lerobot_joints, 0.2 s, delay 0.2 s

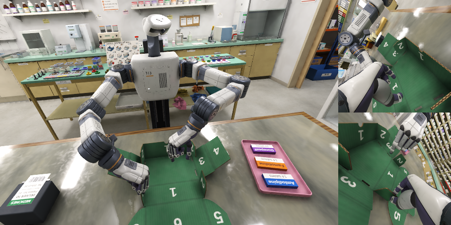R joints 76 20 -60 50 93 -72 -71, 722 -103 60, 25 0 -97, 3 100 1, 0, tips 15 42 124, 16 54 125, 7 45 63, -10 42 56, -22 42 51. L joints 85 32 -82 84 99 -58 -48, 623 52 88, 27 1 -96, -1 100 0, 28, tips 15 -17 124, 15 -76 126, 7 -43 74, -10 -40 66, -21 -39 60. Torso joints 573. Base. Camera 1041 -15 569, -84 7 -53, 12 99 -5
{"right_j1.pos": 76.2, "right_j2.pos": 19.7, "right_j3.pos": -60.3, "right_j4.pos": 49.9, "right_j5.pos": 92.5, "right_j6.pos": -72.0, "right_j7.pos": -70.7, "right_grip.pos": 0, "right_thumb_x.pos": 15.0, "right_thumb_y.pos": 42.3, "right_thumb_z.pos": 124.1, "right_index_x.pos": 16.2, "right_index_y.pos": 54.5, "right_index_z.pos": 125.2, "right_middle_x.pos": 6.8, "right_middle_y.pos": 45.4, "right_middle_z.pos": 62.8, "right_ring_x.pos": -10.1, "right_ring_y.pos": 42.2, "right_ring_z.pos": 56.1, "right_little_x.pos": -21.9, "right_little_y.pos": 41.9, "right_little_z.pos": 50.8, "left_j1.pos": 85.2, "left_j2.pos": 32.4, "left_j3.pos": -81.6, "left_j4.pos": 83.7, "left_j5.pos": 99.3, "left_j6.pos": -58.0, "left_j7.pos": -47.6, "left_grip.pos": 29, "left_thumb_x.pos": 14.6, "left_thumb_y.pos": -16.7, "left_thumb_z.pos": 124.4, "left_index_x.pos": 14.9, "left_index_y.pos": -76.5, "left_index_z.pos": 125.5, "left_middle_x.pos": 6.6, "left_middle_y.pos": -43.2, "left_middle_z.pos": 74.4, "left_ring_x.pos": -9.9, "left_ring_y.pos": -40.4, "left_ring_z.pos": 65.8, "left_little_x.pos": -21.5, "left_little_y.pos": -39.3, "left_little_z.pos": 59.7, "t1.pos": 573.3, "forward.pos": 0.0, "left.pos": 0.0, "turn_left.pos": 0.0}

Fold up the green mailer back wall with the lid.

{"right_j1.pos": 76.2, "right_j2.pos": 19.7, "right_j3.pos": -60.3, "right_j4.pos": 50.0, "right_j5.pos": 92.5, "right_j6.pos": -72.0, "right_j7.pos": -70.6, "right_grip.pos": 0, "right_thumb_x.pos": 17.2, "right_thumb_y.pos": 62.7, "right_thumb_z.pos": 115.3, "right_index_x.pos": 20.2, "right_index_y.pos": 34.7, "right_index_z.pos": 116.5, "right_middle_x.pos": 6.8, "right_middle_y.pos": 44.6, "right_middle_z.pos": 63.4, "right_ring_x.pos": -10.2, "right_ring_y.pos": 42.4, "right_ring_z.pos": 55.9, "right_little_x.pos": -21.5, "right_little_y.pos": 41.8, "right_little_z.pos": 51.1, "left_j1.pos": 81.4, "left_j2.pos": 32.5, "left_j3.pos": -83.1, "left_j4.pos": 85.2, "left_j5.pos": 96.5, "left_j6.pos": -54.2, "left_j7.pos": -47.2, "left_grip.pos": 38, "left_thumb_x.pos": 14.6, "left_thumb_y.pos": -10.9, "left_thumb_z.pos": 124.4, "left_index_x.pos": 15.0, "left_index_y.pos": -82.2, "left_index_z.pos": 125.5, "left_middle_x.pos": 6.5, "left_middle_y.pos": -43.3, "left_middle_z.pos": 74.0, "left_ring_x.pos": -9.9, "left_ring_y.pos": -40.3, "left_ring_z.pos": 65.6, "left_little_x.pos": -21.0, "left_little_y.pos": -39.4, "left_little_z.pos": 59.5, "t1.pos": 572.6, "forward.pos": 0.0, "left.pos": -0.1, "turn_left.pos": 0.0}
